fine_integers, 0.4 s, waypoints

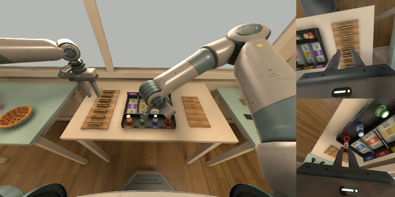R 456 -117 121, 27 -42 -87, 84 55 0, 19. L 555 326 168, 0 0 -100, 1 100 0, 44. Base. Head 0 47. Camera 136 2 585, 68 0 -73, 0 -100 0
45648,-11695,12150,12668,23410,-3429,1856,55498,32589,16775,225,31389,-67,4415,0,0,0,16,8136

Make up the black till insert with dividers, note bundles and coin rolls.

45644,-11636,10190,12558,23462,-3419,0,55498,32591,16778,224,31389,-58,4415,6,-6,0,22,8136
